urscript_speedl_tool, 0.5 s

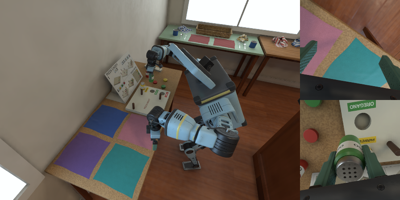R 33 797 1121, 0 100 0, -24 1 -97, 42. L 45 777 485, 0 100 0, 4 0 -100, 110. Base. Camera 1749, 2 69 72, 100 -3 0

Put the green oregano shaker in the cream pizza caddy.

speedl(in_tool([0.043, 0.072, 0.101, 0.00, 0.01, -0.11]), a=5) # right
rq_move(181) # right
speedl(in_tool([0.000, 0.000, 0.000, 0.00, 0.00, 0.00]), a=5) # left
rq_move(0) # left
set_base([0.000, 0.000, 0.000])
